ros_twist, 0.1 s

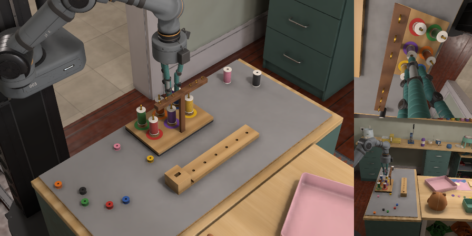R 455 283 162, 0 0 -100, -50 -87 0, 19. Camera 1376 -485 1136, -56 48 -67, 66 75 -2

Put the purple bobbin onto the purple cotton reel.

twist: {linear: {x: 0.006, y: -0.008, z: -0.087}, angular: {x: 0.00, y: 0.00, z: 0.00}}
gripper: {position: 0.016}
